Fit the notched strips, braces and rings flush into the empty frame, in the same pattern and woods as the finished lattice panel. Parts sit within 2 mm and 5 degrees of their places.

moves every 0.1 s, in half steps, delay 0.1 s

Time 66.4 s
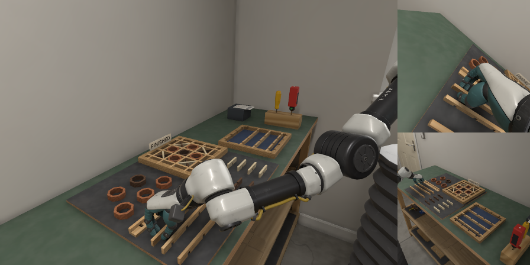C521 R474611365484599502412485546014t514532624i519560625m503561625r490540566l479539560e582561370

Ri501501500
Rt500502500m501500500
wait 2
R503490497
R503482497
R503476497
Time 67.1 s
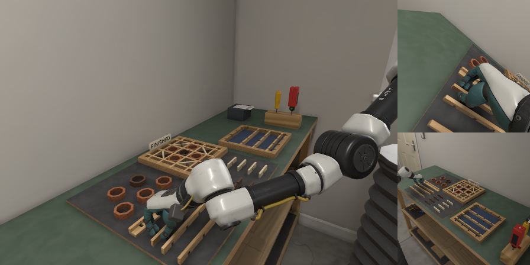C521 R474611365484599502412485546013t513534624i521562625m504562625r490540566l479539560e582561370

R502474499
R500472508499500498500
R499470519501502496500
R498476542500506492500
R498486561498508488500
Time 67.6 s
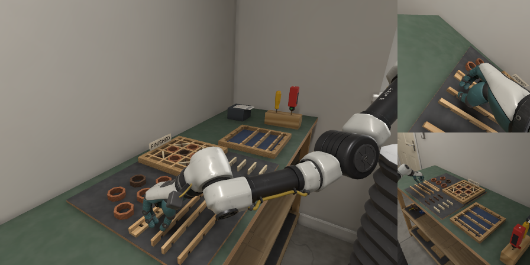C521 R474605367486599501412487546013t513534624i521562625m504562625r490540566l479539560e582560370

R495494579496508487500
R494494585495508485500
R496494583497508484500
R496492570498508488500
R499498552497506490500
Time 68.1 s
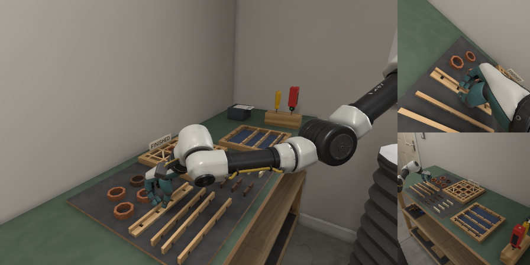C521 R472603386498600499415499553013t513534624i521562625m504562625r490540566l479539560e575556380

R500502535498504492500
R501500516
hold
hold
R504506499
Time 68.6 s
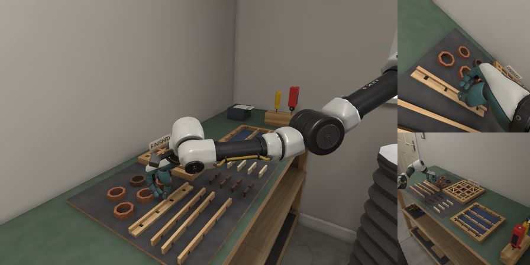C521 R472604395504600498417504555013t513534624i521562625m504562625r490540566l479539560e571553385

R506518498501502502500
R506524498
R503522497
R501516498
R502512499
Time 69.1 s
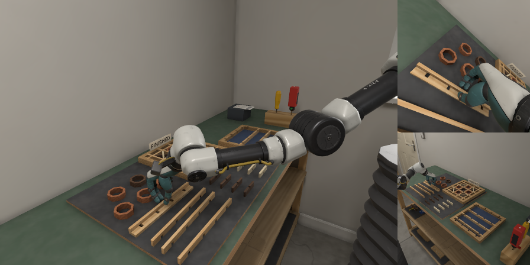C521 R472610395503600498417504556013t513534624i521562625m504562625r490540566l479539560e572554385

hold
R504500499
Rt500501501
Rt501500501
hold
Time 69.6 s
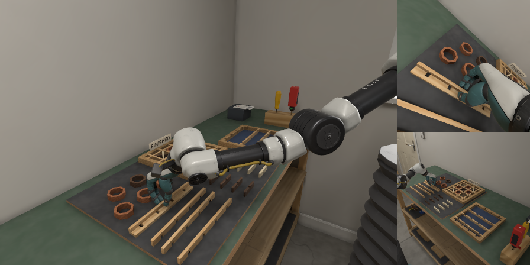C521 R472610395503600498417503556012t513534624i521562625m504562625r490540566l479539560e571553385

R504500499
R504498499t502500500
R503496497
Rt502499499
Rt501498499
Rt501497499
Rt499499500
Rt498505500i501497500m500496500
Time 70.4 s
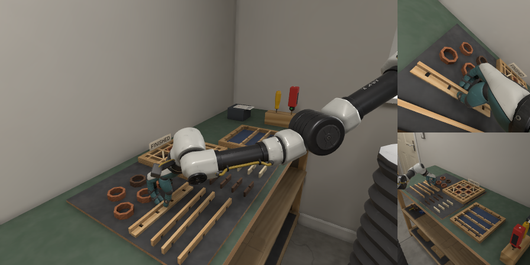C521 R472610395503600498417504556014t516533624i521562625m504562625r490540566l479539560e571553385

Rt498504501
Rt499505500i500497500m500496500
Rt500504500i500497500
Rt500506500i500496500
Rt501508499i500495499m499497499
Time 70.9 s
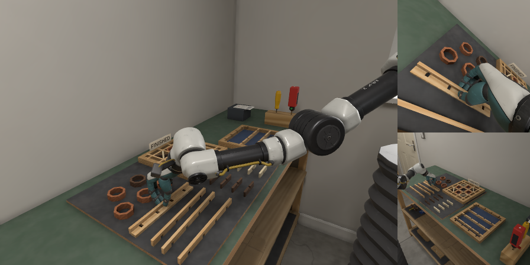C521 R472610395503600498417503556006t514537624i521559626m504558626r490540566l479539560e571553385

Rt501510498i499494498m499496499
Rt501510497i499493498m499495499
Rt501508498m500495498
Rt500505498i500494498m501495497
Rt500503499
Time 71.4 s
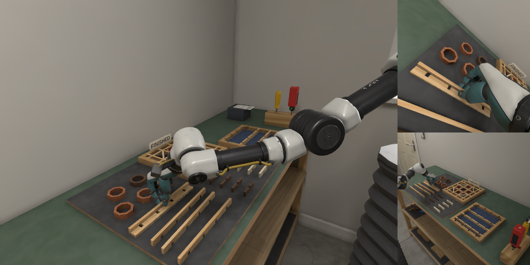C521 R472610395503600498417503556004t514538625i521557626m503557626r490540566l479539560e571553385

hold
hold
hold
R504492499
R504486499
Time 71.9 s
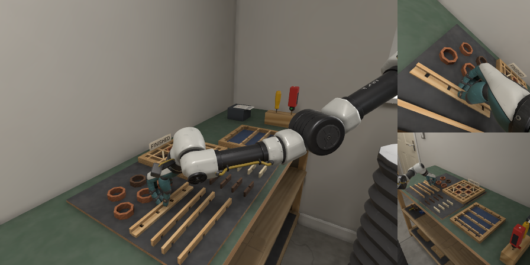C521 R472610395503600498417503556004t513536625i521555625m504556625r490540566l479539560e571553385

R502480499
R504476499m500502501
R503470497t501506498m501503502
R503468497m501503502
R506466500t501506498m501501501
